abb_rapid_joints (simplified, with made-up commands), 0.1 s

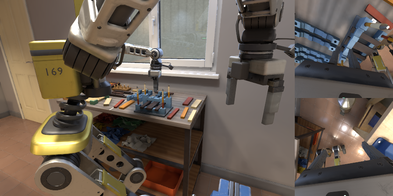R joints -33 131 29 112 -62 68 -141, 398 -284 231, 0 0 -100, 0 -100 0, 110. L joints 76 82 -87 119 -97 84 12, 340 358 109, -4 2 -100, -43 -90 0, 28. Torso joints 304. Base. Camera 86 -614 402, 19 93 -33, 98 -21 -4
T_ROB_R: MoveAbsJ [-33.1,131.1,29.0,112.4,-61.5,68.4,-141.3], v10, fine, tool0;
T_ROB_R: g_MoveTo 110.0;
T_ROB_L: MoveAbsJ [76.4,81.8,-87.4,119.4,-96.7,83.7,12.4], v10, fine, tool0;
T_ROB_L: g_MoveTo 27.8;
Set_torso [303.9];
Set_base [0.0,0.0,0.0];

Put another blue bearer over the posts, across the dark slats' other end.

T_ROB_L: MoveAbsJ [75.5,83.2,-87.3,116.1,-95.6,84.1,16.7], v150, fine, tool0;
Set_base [-0.3,-0.1,0.0];
